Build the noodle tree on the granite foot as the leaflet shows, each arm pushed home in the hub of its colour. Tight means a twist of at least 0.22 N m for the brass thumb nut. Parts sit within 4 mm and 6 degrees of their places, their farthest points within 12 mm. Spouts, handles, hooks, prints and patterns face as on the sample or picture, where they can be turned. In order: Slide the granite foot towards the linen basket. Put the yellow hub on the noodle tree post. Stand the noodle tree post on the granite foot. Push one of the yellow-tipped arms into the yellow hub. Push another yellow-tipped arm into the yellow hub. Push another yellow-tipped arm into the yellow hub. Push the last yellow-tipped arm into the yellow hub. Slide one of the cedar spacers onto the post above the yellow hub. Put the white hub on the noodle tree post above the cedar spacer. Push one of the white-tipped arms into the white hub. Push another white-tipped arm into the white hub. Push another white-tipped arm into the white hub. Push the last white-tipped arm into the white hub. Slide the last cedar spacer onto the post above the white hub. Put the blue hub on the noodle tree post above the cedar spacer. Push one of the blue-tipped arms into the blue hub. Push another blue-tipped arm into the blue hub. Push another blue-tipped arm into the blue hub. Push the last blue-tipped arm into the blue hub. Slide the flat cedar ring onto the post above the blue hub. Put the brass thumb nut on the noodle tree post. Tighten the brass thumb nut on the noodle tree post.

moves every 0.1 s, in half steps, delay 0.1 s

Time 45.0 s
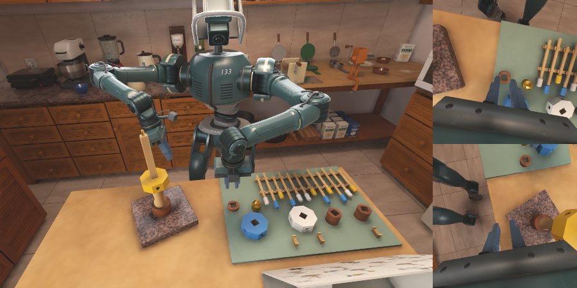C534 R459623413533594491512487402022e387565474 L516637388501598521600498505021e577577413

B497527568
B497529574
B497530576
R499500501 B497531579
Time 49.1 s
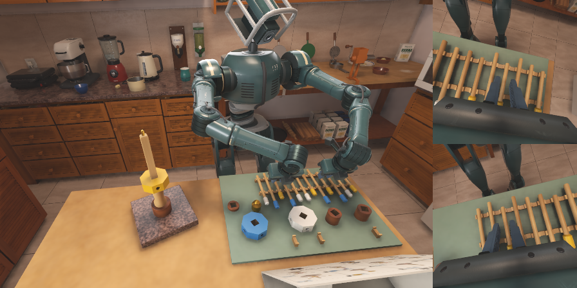C534 R556653410495588548600500509022e491587412 L604653415496587549600500509021e634590455

R500530500 L499532501
R500518500 L500518500
hold
hold
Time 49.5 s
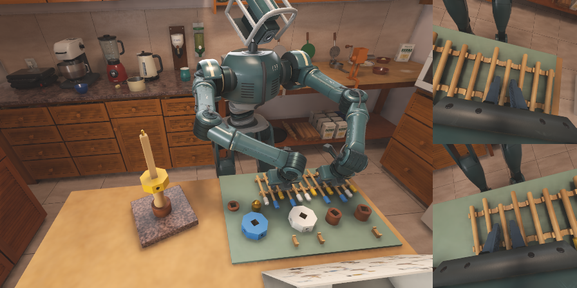C534 R556658410495588547600500509022e492590412 L603659415496587549600500509021e633592455

R500500500500500500479 L500498500499500499479
hold
hold
hold
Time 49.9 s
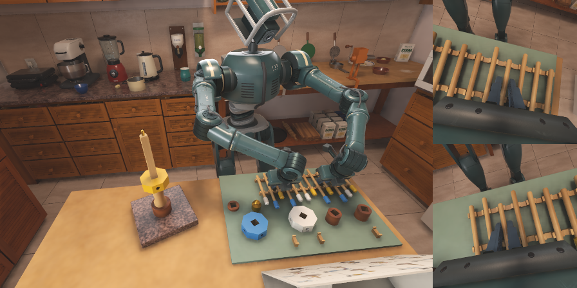C534 R556658410496588547600500509010e492590412 L603658415496587548600499509011e633592455

hold
hold
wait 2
R500474500 L500476500
R500446500500502500500 L503450500
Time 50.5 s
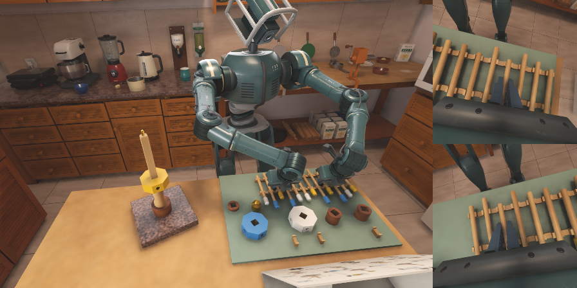C534 R556657410495588548600500509009e492589412 L604657415496587549600499509009e633591455

R508418500496510502500 L511422497496494502500
R518408500493520505500e493442496 L525412490489486503500
R533420500489536506500 L550424477478474504500
R544446502485550508500 L570452469469462507500
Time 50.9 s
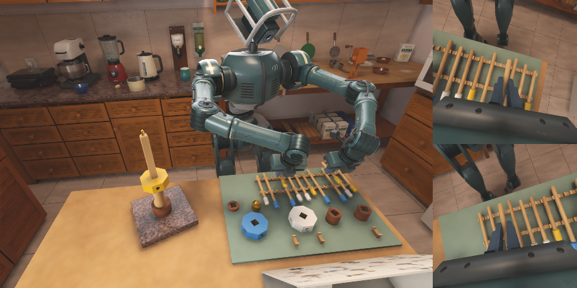C534 R559641410499590544600502498009e490581411 L607642413492590543599501516009e639585458

R551462500483558507500 L583470464467454510500e576478562
R552468498485560505500 L584474465467452516500
R551470500486562504500 L586474464468452517500
R551470500489562501500 L584474465470454522500
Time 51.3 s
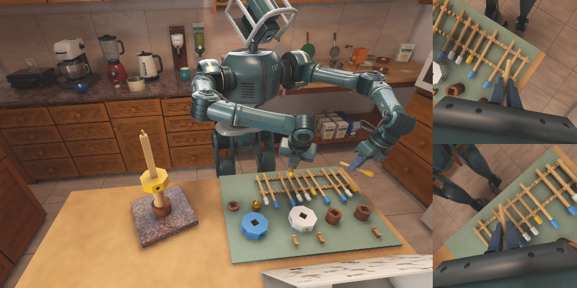C534 R569633410511594532590504457009e491573412 L625635406474596514587517545009e654580470

R549468499491562498500 L583474464473454524500
R549468499493562496500 L584472463476454527500
R549468499494562495500e515462508 L582472466478456528500
R548468500497558495500e515458510 L576472469479460530500
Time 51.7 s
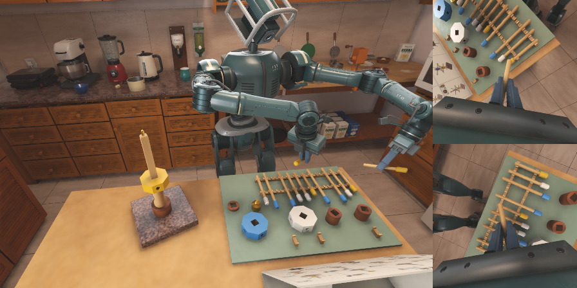C534 R580626410524596517562499422009e493566413 L642629399457589484563542566009e662582481

R540474501498548493500 L558478477484470524500
R530480500500536494500 L542484483490480518500
R514490499501520496500 L519494490495492509500
L505498497499498504500
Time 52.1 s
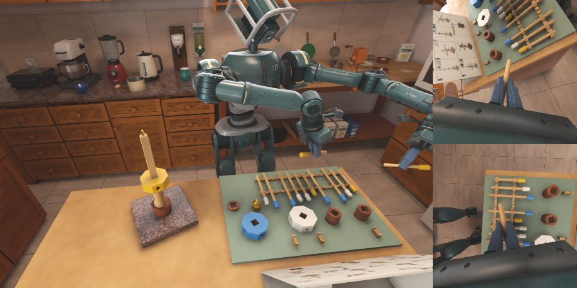C534 R588621410532594507535496406009e496559415 L654625394449579466541557571009e665584486

L499500499
hold
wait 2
B500498494
B500495485
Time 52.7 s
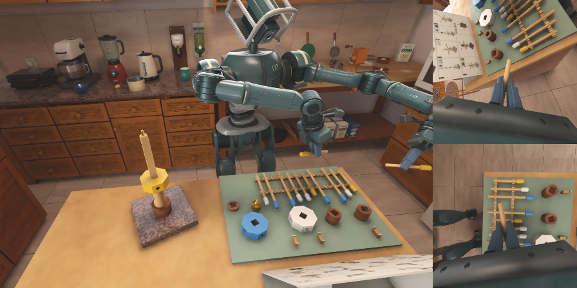C534 R588621410533594507533496406009e496559415 L654625394448578466541558571009e665584486

B500492474
B499489464
B499485454
B499482444
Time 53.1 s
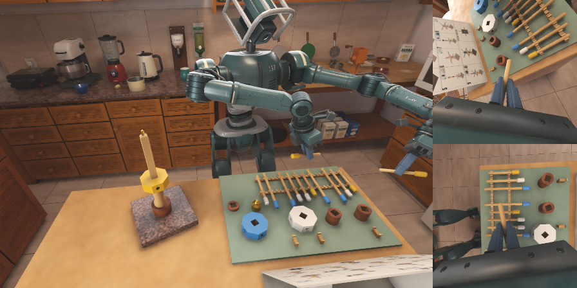C534 R577621406533594505527496404009e486559417 L642625386446578470546558568009e660584476

B499480437
B499479431
B498477426
B498476421
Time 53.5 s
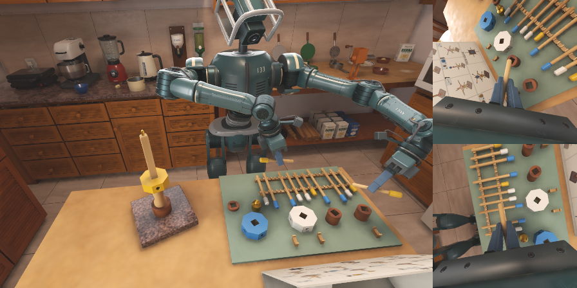C534 R544621399533594498506496400009e453559430 L604625365441578482559558557009e636584447

B498475419
B498474417
B498474418
B498475420
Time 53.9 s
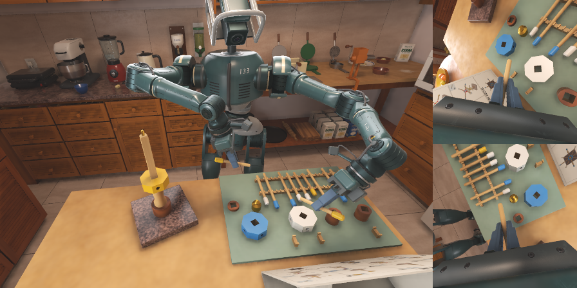C534 R510621398532594491486496401009e431559445 L561625353438578495569558544009e614584429

B498477424
B498478430
B498480437
B499482443
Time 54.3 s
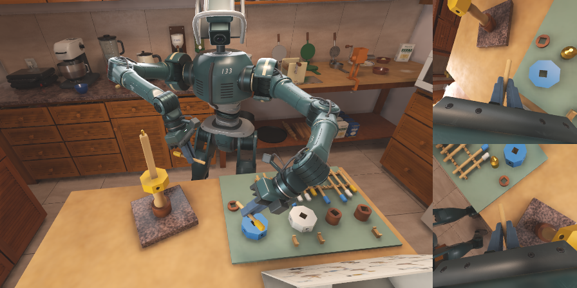C534 R474621406530594484464496407009e408559470 L514625351439579509577557527009e582584413

B499485451
B500489462
B500492472
B500495483
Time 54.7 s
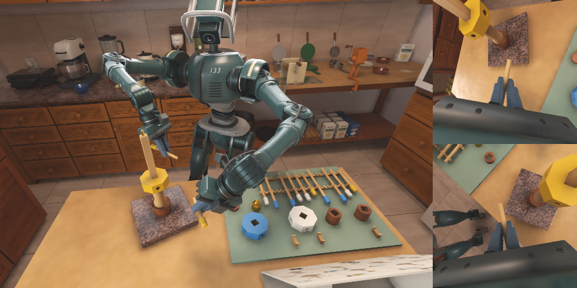C534 R452621415527594480451496413009e395559488 L483625355441579517580557515009e560584406

hold
hold
hold
hold
